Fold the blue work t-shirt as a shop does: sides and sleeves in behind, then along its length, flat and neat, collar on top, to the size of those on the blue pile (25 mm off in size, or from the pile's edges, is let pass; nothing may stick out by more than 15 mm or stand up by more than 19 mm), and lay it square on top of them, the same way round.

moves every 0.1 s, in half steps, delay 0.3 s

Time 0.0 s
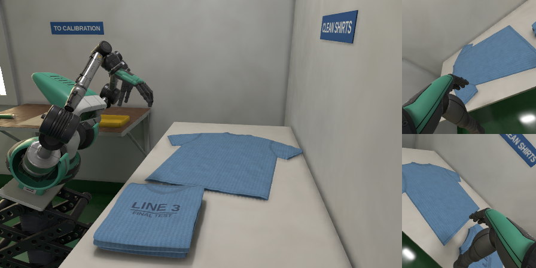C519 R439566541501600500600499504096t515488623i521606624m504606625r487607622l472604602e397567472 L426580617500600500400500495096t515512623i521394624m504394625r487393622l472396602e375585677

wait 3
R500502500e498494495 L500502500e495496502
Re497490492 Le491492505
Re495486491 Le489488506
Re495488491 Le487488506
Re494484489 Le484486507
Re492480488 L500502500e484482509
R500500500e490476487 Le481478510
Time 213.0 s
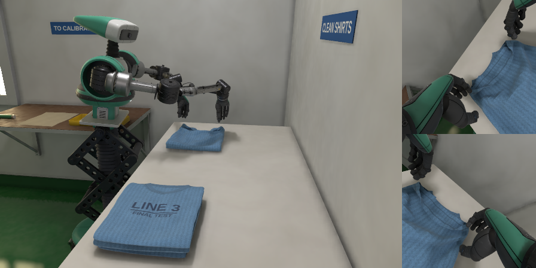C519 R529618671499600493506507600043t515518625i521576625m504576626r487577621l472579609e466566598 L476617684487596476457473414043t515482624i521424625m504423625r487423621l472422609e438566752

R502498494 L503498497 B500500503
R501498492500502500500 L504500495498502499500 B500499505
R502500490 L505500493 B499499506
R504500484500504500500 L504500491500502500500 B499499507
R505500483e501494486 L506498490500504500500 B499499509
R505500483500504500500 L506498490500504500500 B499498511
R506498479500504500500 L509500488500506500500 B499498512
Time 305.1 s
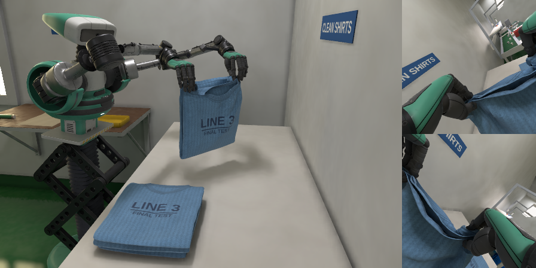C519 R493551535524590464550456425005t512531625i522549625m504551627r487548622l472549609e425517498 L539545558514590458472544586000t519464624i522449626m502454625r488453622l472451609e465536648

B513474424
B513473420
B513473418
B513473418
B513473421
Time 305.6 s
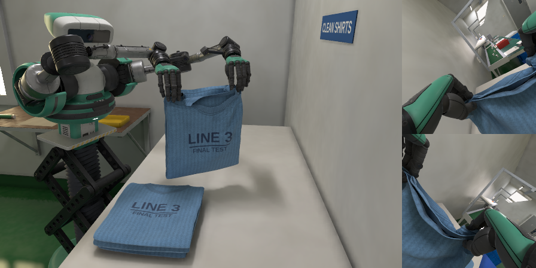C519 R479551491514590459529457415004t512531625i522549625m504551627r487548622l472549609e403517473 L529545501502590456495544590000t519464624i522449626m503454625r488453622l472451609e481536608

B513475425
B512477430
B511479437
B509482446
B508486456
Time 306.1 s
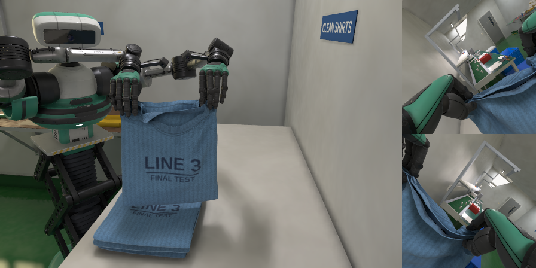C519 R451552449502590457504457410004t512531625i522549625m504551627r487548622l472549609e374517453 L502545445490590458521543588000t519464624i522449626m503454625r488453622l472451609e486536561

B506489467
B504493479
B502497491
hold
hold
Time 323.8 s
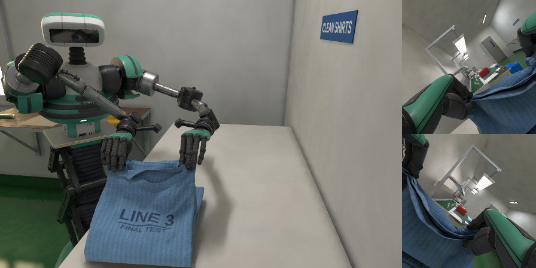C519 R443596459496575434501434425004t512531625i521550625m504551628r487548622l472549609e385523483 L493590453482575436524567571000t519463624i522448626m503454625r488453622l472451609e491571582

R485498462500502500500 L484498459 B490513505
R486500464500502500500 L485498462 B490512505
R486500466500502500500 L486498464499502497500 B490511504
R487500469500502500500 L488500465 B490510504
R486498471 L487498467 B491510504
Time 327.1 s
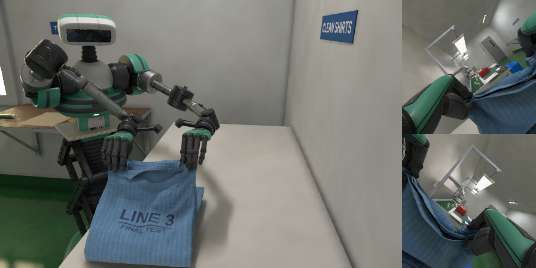C519 R443596459496575434500434425004t512531625i521550625m504551628r487548622l472549609e383521496 L494590454483575436524566571000t519463624i522448626m503454625r488453622l472451609e481570579

R501512513e501520492 L500512515
R500512515498502499500e503522493 L502512516498500499500
R500512517e508522497 L500514517
R500514517496500500500e508522497 L501514518496502500500
R501516520e508526497 L503518520
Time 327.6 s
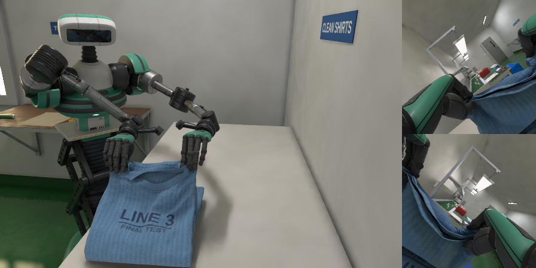C519 R444598462495574433501433426004t512531625i521550625m504551628r487548622l472549609e384527494 L494593457483574435524567570000t519463624i522448626m503454625r488453622l472451609e483573583

R501518520497500501500e508528497 L502518522497500501500
R503516520497502501500e511526500 L502516522497500501500
R502516522496502500500e509526499 L501518524496500500500
R501520524496500500500 L501522524496500500500
R501518524496500500500 L503520525496500500500
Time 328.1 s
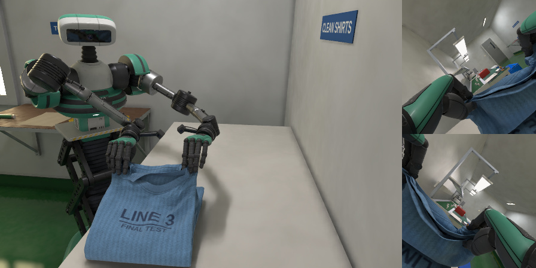C519 R444602467495572431501431428004t512531625i521550625m504551628r487548622l472549609e386533493 L495597462482572433524569568000t519463624i522448626m503454625r488453622l472451609e484577589

R501520524 L502522527496502500500
R501520524496500500500 L502520527
R501520524496500500500 L502522527497500503500
R500520526495500502500 L502522527495500502500
R502520527e521516517 L501524529496500500500
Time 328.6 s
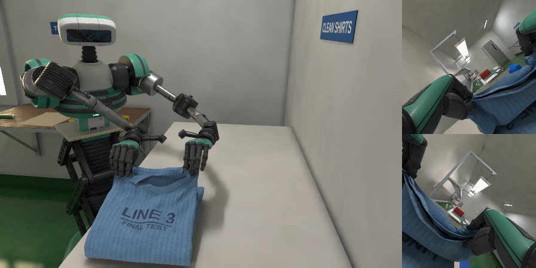C519 R444607473494570429500428430004t512531625i521550625m504551628r487548622l472549609e390539495 L495603468482569430524572565000t519463624i522448626m503454625r488453622l472451609e485583596

R501520524496500500500e528508526 L501522529496500500500
R501520524496500500500e529504529 L504524527496500500500
R502518527496500500500e530506532 L502524527496500500500
R502518527497500501500e529508531 L502524527496500500500
R501518524497500501500e525506529 L502520527495500502500
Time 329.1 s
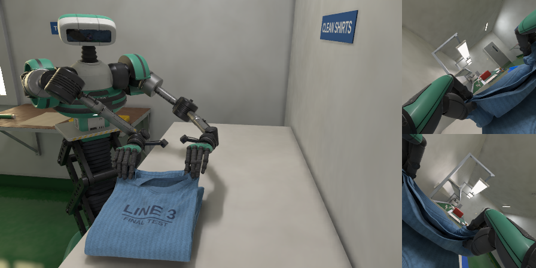C519 R445613479494566425501425434004t512531625i521550625m504552628r487548622l472549609e396543501 L496609475481566428523575562000t519463624i522448626m503454625r488453622l472451609e484589602

R499518523496502500500e525508529 L503522525495500502500e486526518
R501514524496502500500e523508529 L501520524496500500500e485524516
R502514522497500503500e519506527 L501520524
R502512522497500501500e517506526 L502516522497500501500
R500514522497500501500e516508524 L502518522497500501500
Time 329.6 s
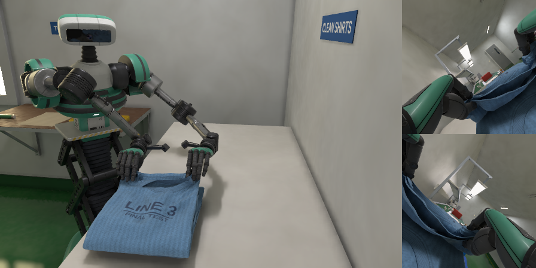C519 R445618485493563423501423436004t512531625i521550625m504552628r487548622l472549609e402545508 L496615482481563425523577559000t519463624i522448626m503454625r488453622l472451609e481595608

R501512520e514506523 L501516520496500500500
R501510518497500501500e514508523 L501514520
R501508518e513506522 L501512518
R500510517e512508520 L502512516497500501500
R500506515498500499500e509506516 L502510516
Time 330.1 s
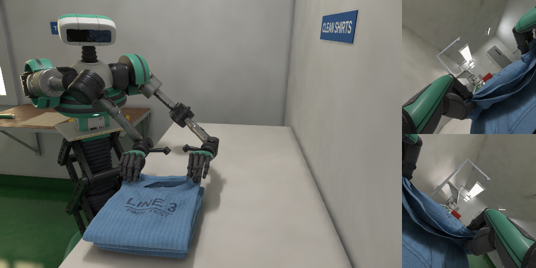C519 R445621490493561421502421438004t512531625i521550626m504552628r487548622l472549609e406546515 L497620487481561423523579557000t519463624i522448626m503454625r488453622l472451609e479599612

R499506513e507506514 L501510513e489514506
R500504511e506504511 L502506512e488514504
L500504506
R500500504
R499500502
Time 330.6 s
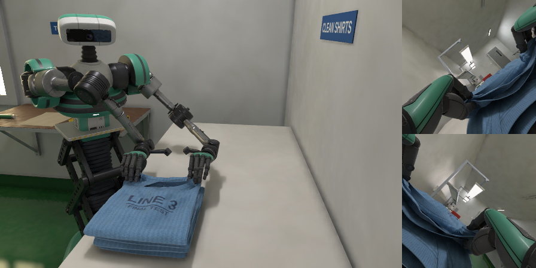C519 R446623494493560420502420440004t512531625i521550626m504552628r487548622l472549609e409548519 L497623491480560422522580556000t519463624i522448626m503454625r488453622l472451609e477601614

hold
hold
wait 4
R499500502500498500500 Lt501466483
R499500502500494500500t504517495i500493497m501495496r500502500l500503501 L501500503t500473487i497517492m502504496r500497500l499497500
R499500504500492500500t503506498i500505500m500507499r500507500l499510501 Lt497491496i499501498m501492499r499489501l499489501
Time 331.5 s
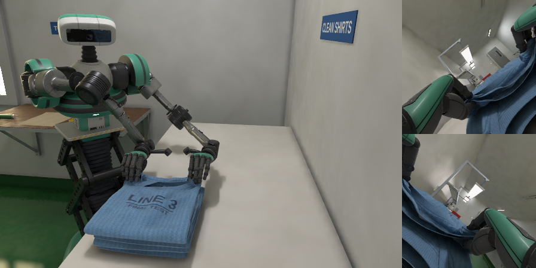C519 R446623494493560420502420440004t512531625i521550626m504552628r487548622l472549609e409548519 L497623491480560422522580556000t519463624i522448626m503454625r488453622l472451609e477602614

R499498504500492500500t503497499i500514500m500513498r500516500l500519501e497500492 L500500504t496507500i499493499m500485501r499479502l499483501
R499498502500494500500t502494499i499515499m500512499r500513499e496502490 Lt496512501i498485500m501485500r500486500l501484500
R499500502500494500500t502493500i499513499m500511498r502510498l501510499e497502492 Lt497514501i498485499m501485500l501491499
R500500506500494500500i500506499m500505499r501507499l501504499e500498500 L500498504t499508500i499490499m501491499r501496498l501495499
R501498509502494501500t500499500i500501500r500504500e499498497 L501498507503500499500t500502500i500498499m500496500r500497499
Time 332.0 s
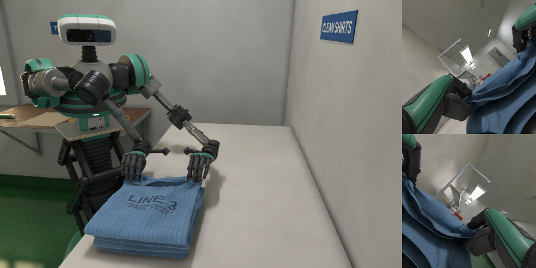C519 R446623495497560420506420440018t515529624i521562626m504563626r487562622l472566610e408547518 L497623492480560422522580556012t516468624i522440626m503440626r487436623l471435610e477602615

R502498512504496500500m500499500 L500498511t500499500
R501498513504496500500 L500498511504500500500t500497500i500499500r500501500l500501500
R500498515504494500500t500504500i500501500m501500500r500496500l500497500 L501498513504500500500t500493499i499500500m500501500r500503500l500503500
R501498518506494500500t501508499i500499500m500499500e495498491 L503498514507500499500t501489498i500503500m500502499
R501498518506494500500t501511497i500497499l500497500e494498489 L502498516507500499500t501490497
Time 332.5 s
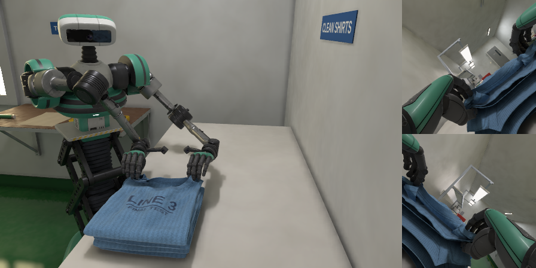C519 R446623497501562421509422438027t515526624i521568625m504568625r487568621l472570609e408547517 L497623494481561424523579558027t515474624i521432625m504432625r487433621l472430609e478601617

R501498520506492500500t500508498m500498499l500498500e495498491 L502496516507500499500t501494499r500502500l500502500
R502496522506490500500t500502500m500499500r500499500l500498500e495496491 L501500518507500499500t500500501m500501500
R504494523508492501500t499497501i500501500e495494491 L501496518506500500500t499503501i500499500
R502496522509492499500r500499500e495496491 L501498520507502499500t499503501r500502500l500502500
R503496520507492499500t500497501i500501501r500499500l500499500e494498489 L501496518507502499500
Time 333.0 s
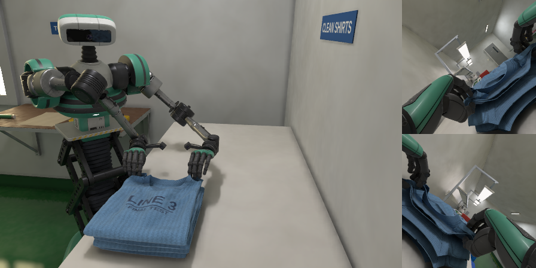C519 R447623502506566425514425435014t516536622i521565624m504566624r487564621l472566609e406546515 L498623498482566427523575562014t516464623i521434625m504434624r487436621l472434609e480598622

R503494520506492500500t500497501i500501501e494498489 L504492517507500499500t500508502m500498501r500495500l500495500
R503494520508492501500t500493501i500501501m500501500r500505500l500505500e494498489 L502494516509500499500t500507501
R503492519506492500500e492494488 L502492516
R501492518506492500500e492496488 L502494516506500500500
R500492515506494500500 L501492513504500500500t500501500
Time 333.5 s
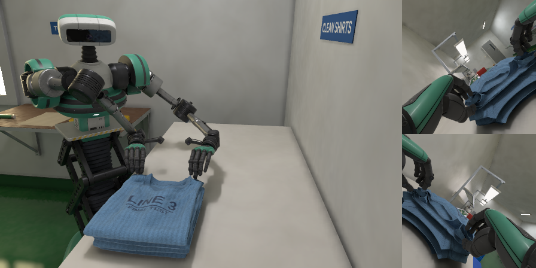C519 R448622508511571431519430431021t515530624i521567625m504566625r487563621l472565609e405545512 L499622503482571432524570567023t515471625i521433625m504433625r487434621l472432609e483595627

R499494513504496500500 L501494509504500500500
R503492510504496500500 L501494507504500500500
R501494507504496500500e496500494 L501494507504500500500
R500496504e495502491
hold
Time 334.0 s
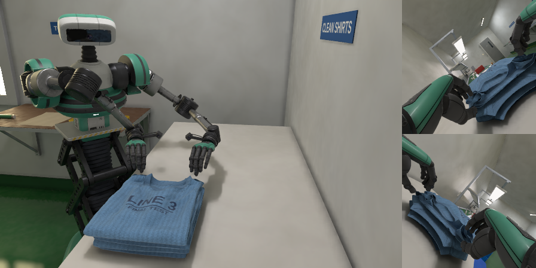C519 R448620512514575435523434429026t515526624i521567625m504567625r487568621l472570609e404544511 L499620506482574435524567570025t515473624i521433625m504432625r487432621l472430609e485592630

R500498500
hold
Rt500497500i500503500m500504500r500503500l500503500 L500498500t500503500i500497501m500497500r500497500l501497500
R498498499t500491500i500509500m500509500r500509500l500509500 L500496500503500499500t500509500i500491501m500492500r500492500l501492500
R498496499504500501500t500486500i500514500m500514500r500512500l500514500e492502488 L499494497t500514500i500486500m500487500r500488500l501490500
R499494497506500500500t500483500i500517500m500516500r500517500l500517500e488504482 L499492497505500498500t500517500i500483500m500484500r500484500l500484500
R499492497506500500500t500482500i500517500m500517500r500516500l500516498e485504479 L497494497507502499500t500518500i500483500m500483500r500484501l500484498
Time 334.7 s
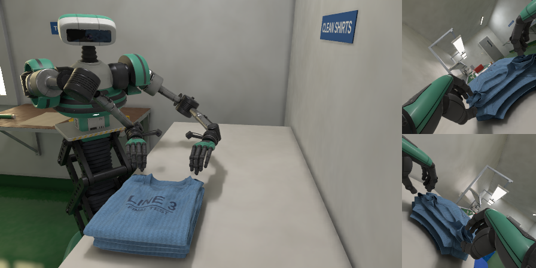C519 R448620513515575436523434428029t515525624i521569626m504569625r487569621l472571609e403544509 L499620507482575436524566571029t515475624i521432625m504431625r487431621l472428609e486591631

R500492496506500500500t500482500i500517500m500518500r500516500l500514496e486502481 L500492496507502499500t500518500i500483500m500482500r500482500l500485496
R498492495508502501500t500485500i500517499m500518500r500515500l501510496e483502478 L499492493508500497500t500516500i500484500m500482500r500482500l500487494
R496494494508502501500t500486498i500513498m500514500r500514500l501508496e483502478 L497494490508500497500t500514498i500489499m500485499r500489499
R497492492508500501500r500510500l500507496 L498492488510502497500i500493499r500492500
R497492490510500502500 L498492488510502497500i500496499r500495500l499494497
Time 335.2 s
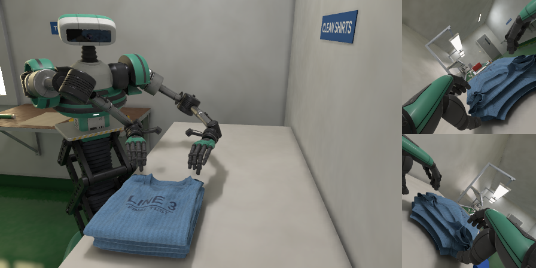C519 R448618512514579440524438425082t515499624i521596626m504595625r487594622l472596607e399544504 L499618506483579441526562574081t515501625i521405626m504405626r487405622l473407608e488587629

R496492490510502502500t500498500r500502500 L498494488510500497500m500499500
R495494491512502503500 L497496486510500496500
R494496489512502503500 L497496486512502496500
R494500487513500501500 L498496484512502496500
R494502489513500501500 L498498484512502496500
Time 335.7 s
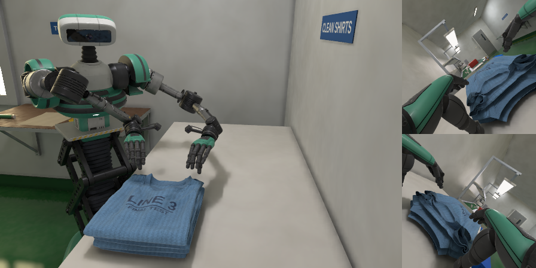C519 R447617510512584447524446419096t515487623i521606624m504606625r487607622l472604602e395543499 L499617503485584448528555579096t515512623i521394624m504393625r487393622l472397603e491583625

R496504490512502503500 L497502486512502496500
R496506490512502503500 L497504486512500496500
R497508492513502501500 L499506487512500496500
R496508494513502501500 L498506488512502496500
R496508494512502503500 L498508488512502496500
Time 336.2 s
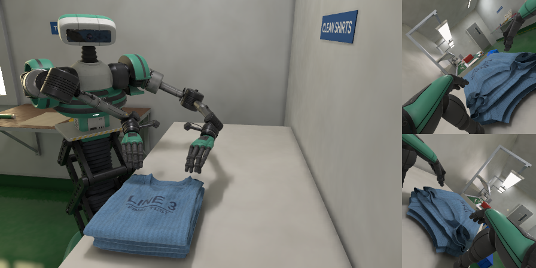C519 R446618508510590457524456414096t515487623i521606624m504606625r487607622l472604602e389542495 L499617500487590458531544584096t515512623i521394624m504393625r487393622l472396602e493580619

R498510495512500503500 L497508490512500496500
R500510496510500502500 L499510493510500496500e503486482
R500510496510500502500 L500510496510500497500e502486484
R499508497510502502500 L500510496510502497500
R499508497508502501500 L500510496508502497500
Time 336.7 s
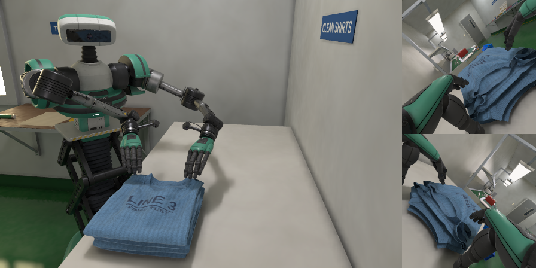C519 R445620506508594467523466409096t515487623i521606624m504606625r487607622l472604602e385542491 L498620497489594468532534588096t515512623i521394624m504393625r487393622l472396602e493577613

R498508499 L499508497
R500508500 L498508499
R500506500 L500508500
R500506500 L500508500
R500506500 L500506500
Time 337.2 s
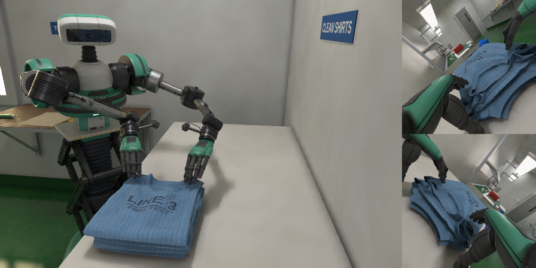C519 R445623506506596473523472407096t515487623i521606624m504606625r487607622l472604602e384544490 L498622496491596474534528590096t515512623i521394624m504393625r487393622l472396602e493576610

L500506500
R500502500 L500502500
hold
hold
hold
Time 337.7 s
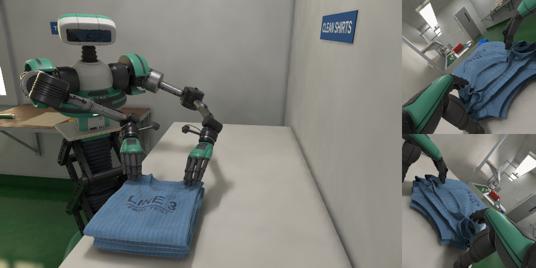C519 R445624506506596472523472407096t515487623i521606624m504606625r487607622l472604602e384544490 L498624496491596474534528590096t515512623i521394624m504393625r487393622l472396602e493577610

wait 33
R499502502 L500502500
R499504502 L499504502
R499508502 L499508502
R499508502 L499508502
R499510502 L499510502
R500510500 L499510502
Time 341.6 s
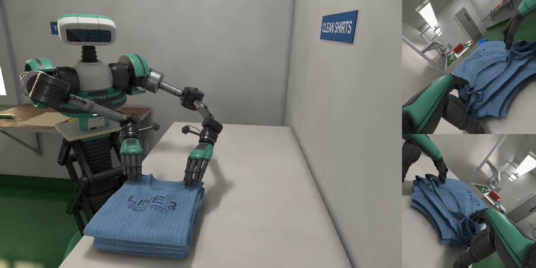C519 R445625506506596472523472407096t515487623i521606624m504606625r487607622l472604602e385545490 L498625496491596474534528590096t515512623i521394624m504393625r487393622l472396602e492577610

R500512500 L499512502
R499512502 L499512502
R499512502 L499512502
R499510502 L500510500
R501510503 L502510501
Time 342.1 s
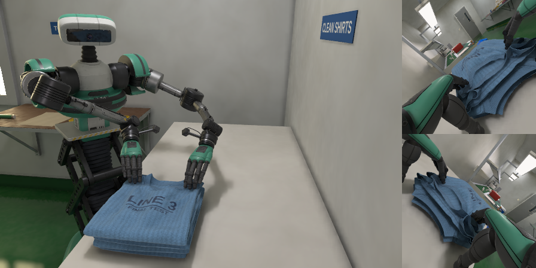C519 R445628506506596472523472407096t515487623i521606624m504606625r487607622l472604602e385547491 L498628497491596474534528590096t515512623i521394624m504393625r487393622l472396602e492578610

R501510503 L501510503
R499508502 L499508502
R499506502 L499508502
Li499500500
R500502500
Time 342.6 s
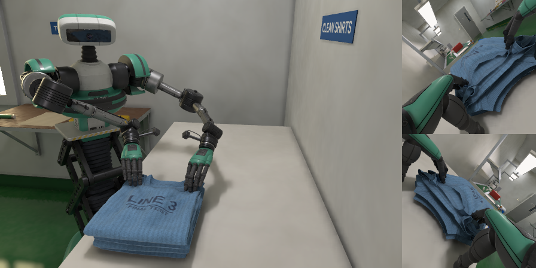C519 R445631507506596472523472407096t515487623i521606624m504607625r487607622l472604602e386549491 L498631497491596474534528590096t515512623i521394624m504393625r487393622l472396602e491580610

hold
Li500501500
Lm501501500
Lm501502501
R500502500 Li500502501
Rm501499501
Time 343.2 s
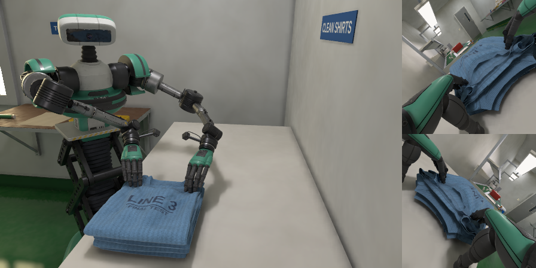C519 R445631507506596472523471407096t515487623i521606624m504607625r487607622l472604602e386549491 L498631497491596474534528590096t515512623i521394624m504393625r487393622l472396602e491580610

Ri500498500
Ri500497501
Ri500496501 Li501501500
Ri500495502m500498500 Lm500501500
Ri500494502
Ri500494501
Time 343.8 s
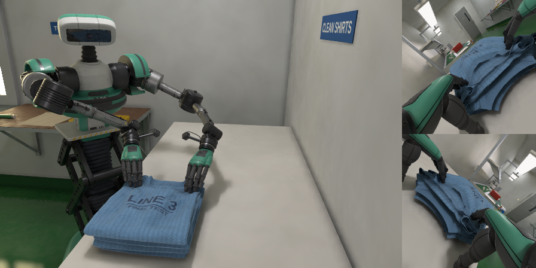C519 R445632507506596472523471407096t515487623i521604624m504607626r487607622l472604602e386549491 L498631497491596474534528590096t515512623i521394624m504394626r487393622l472396602e491580610

Ri500498500 Lm500499500
R498500499i500499500m500501500 Li500496498
Ri500498501 Li500495498
Li500494498
Li500494498
Li500494498
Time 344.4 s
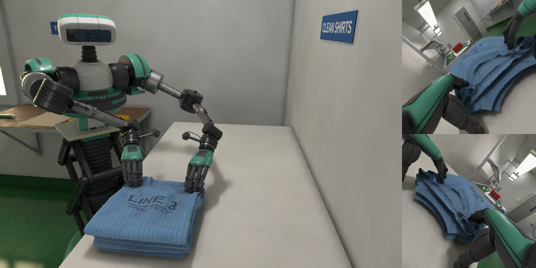C519 R445632507506596472523472407096t515487623i521599626m504606626r487607622l472604602e386550491 L498631497491596474534528590096t515512623i521398625m504394626r487393622l472396602e491580610

hold
Li500501500
Ri500499500 Li500503501m500501500
hold
hold
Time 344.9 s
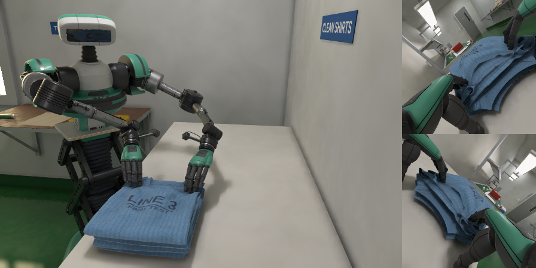C519 R445632507506596472523472407096t515487623i521597626m504606626r487607622l472604602e386549491 L498631497491596474534528590096t515512623i521392623m504393626r487393622l472396602e491580610

Ri501500500 Lm499501499
hold
Lm500499500
R499500502i500499500 L499500502m500499500
R500500504i499499500 L500500504
R500500506 L501500507
R501500509i499499500 L501500509
R500500511i500498501 L502500512
R500500511 L502500512i500501500
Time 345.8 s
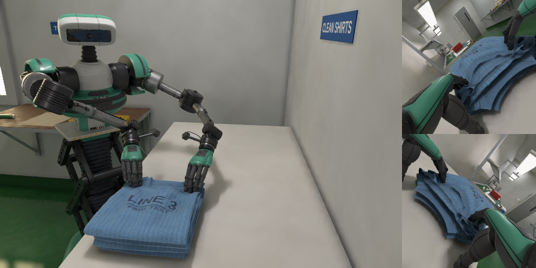C519 R445632507506596472523472407096t515487623i521598626m504606626r487607622l472604602e386550492 L498631498491596474534528590096t515512623i521394624m504393625r487393622l472396602e491580611

R498500510 L502500512
R499500508i500498500 L500500511
R499500508i500499500 L502500512
R500498506 L501500509
R500498504 L500500504
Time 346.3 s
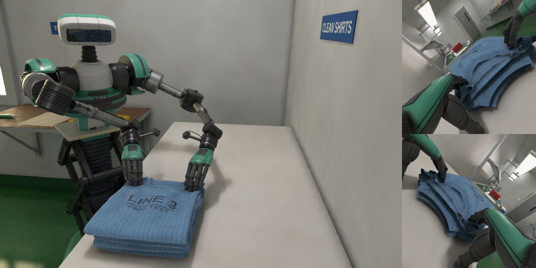C519 R445632510506596472523472407096t515487623i521597627m504607626r487607622l472604602e387551492 L499632501491596474534528590096t515512623i521394624m504393625r487393622l472396602e492580614

R501500503i500499500 L499500502
Ri500500499
Ri500501500
Ri500500501 L500500500
hold
Ri500498500
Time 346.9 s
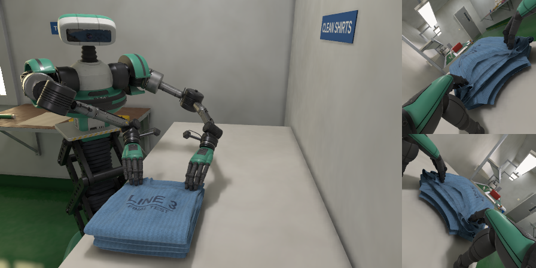C519 R445632511506596472523472407096t515487623i521597626m504607626r487607622l472604602e388551493 L499632502491596474534528590096t515512623i521394624m504393625r487393622l472396602e492580615

Ri500499500
Ri500502499
hold
Ri500502499
Ri500503499
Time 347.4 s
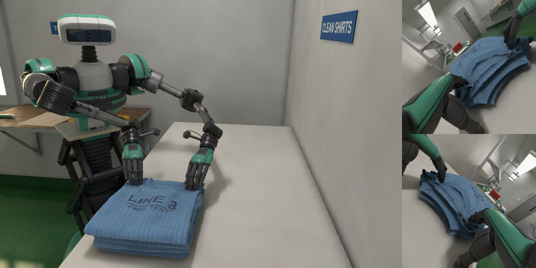C519 R445632511506596472523472407096t515487623i521599626m504607626r487607622l472604602e388551493 L499632502491596474534528590096t515512623i521394624m504393625r487393622l472396602e492580615

Ri500506499
hold
Ri500503499
hold
Ri500501500
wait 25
R499500497 L501502498
R500502496 L499504497
R498504495 L497506497
R498504495 L499506497
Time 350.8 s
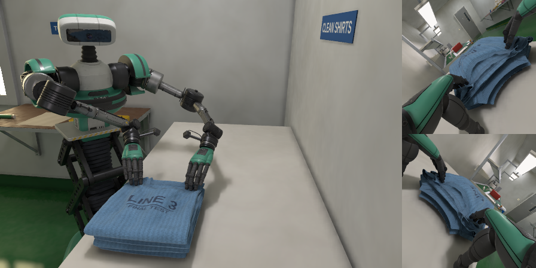C519 R445632511506596472523472407096t515488623i521606624m504607626r487607622l472604602e388551493 L499632502491596474534528590096t515512623i521394624m504393625r487393622l472396602e492580614

R498502495 L500506496m501501501
R499500493 L500504496
R500500496
R501502498m499500499
L500502500
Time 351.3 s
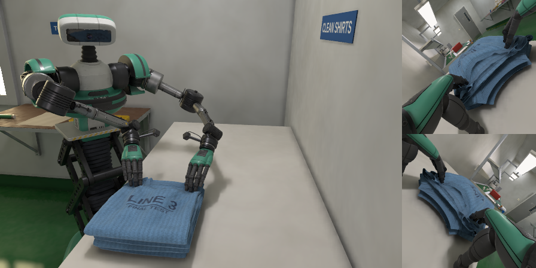C519 R444633510506596472523472407096t515488623i521606624m504606626r487607622l472604602e387551492 L499633501491596474534528590096t515512623i521394624m504393625r487393622l472396602e491581613

R500502500 Li500502500m500501500
Li499503501
R500502500 Li499505501
R499502502 L499502502i499506502
R499500504m500500501 L500502504i500506502
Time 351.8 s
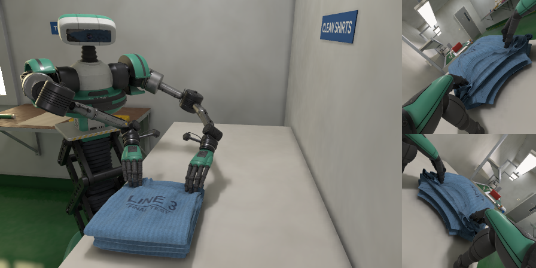C519 R444633509506596472523472407096t515488623i521606624m504606625r487607622l472604602e387551492 L499633501491596474534528590096t515512623i521395624m504394625r487393622l472396602e491581613

R500500506 L501502507i500507502
R501500509 L503500510
R501502509 L502502512i500506501m499500500
R501502509 L502502512i500505501
R500500511 L503502510
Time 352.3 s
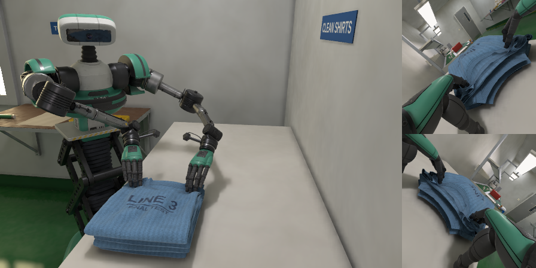C519 R444633510506596472523472407096t515488623i521606624m504607625r487607622l472604602e388552493 L499634502491596474534528590096t515512623i520401626m504394625r487393622l472396602e491581614

R500500511 L503500510i500504501
L501502509m501500500
R500500504 L501502507
Rm501498500
R499502502
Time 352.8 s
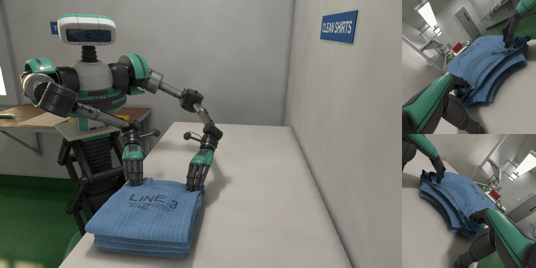C519 R444634513506596472523472407096t515488623i521606624m504607625r487607622l472604602e389553494 L499634504491596474534528590096t515512623i520404626m504394625r487393622l472396602e492581617

hold
Rm500499500
hold
Li500502500
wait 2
Li500503501
Rm499499500
hold
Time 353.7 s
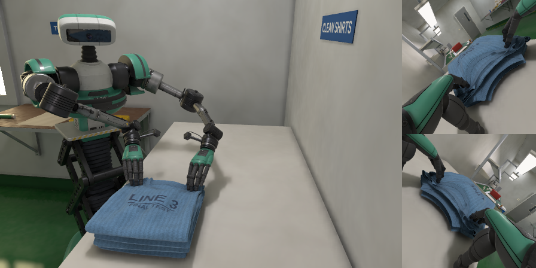C519 R444634513506596472523472407096t515488623i521606624m504606625r487607622l472604602e389553494 L499634505491596474534528590096t515512623i521404627m504394625r487393622l472396602e492581617

Li500502500
hold
Li501501500
hold
Li500502501
Rm500499500
Li499502500
Li500501500
hold
Li500501500
Rm501500501 Li500501500
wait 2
Rm500499500
Li499501500
R500498500t500504501i500496501m500496499r500496500l500497502 Lt500491502i500505501m500504500r500504500l500503502
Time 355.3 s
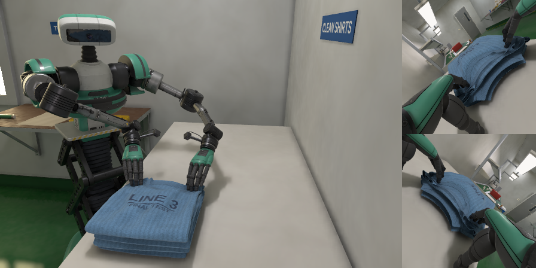C519 R444634513506596472523472407096t515488623i521606624m504607626r487607622l472604602e389553494 L499634505491596474534528590096t515512623i521403626m504394625r487393622l472396602e492581617

R500494500498500499500t500509502i500491502m500490500r500490500l500493504 L499496502497500501500t500485502i500508500m500510500r500510500l500507504
R499490502496500499500t500512501i500486501m500488500r500488500l500492504 L499492502497500503500t500484501i500509499m500512500r500511500l500509505
R499488502494500498500t500513500i500487500m500487500r500489500l500492504 L501488503495500502500t500489500i500507499m500512500r500511500l501509504
R501486503493498497500t500510500i500490500m500488500r500488500l501492503 L500486500493500501500t500490499i500508499m500512500r500511500l501510503
R501486503493498497500t500511500i500490500m500488500r500488500l501493503 L500486500492498503500t500488500i500512500m500512500r500511500l500509502
R501486503492500499500t500513500i500488500m500488500r500488500l500491502 L500486500494500504500t500487500i500512500m500512500r500511500l500511501
R500486500492500499500t500511500i500489500m500488500r500488500l500488501 L501486503494500504500t500489500i500512500m500512500r500512500l500512500
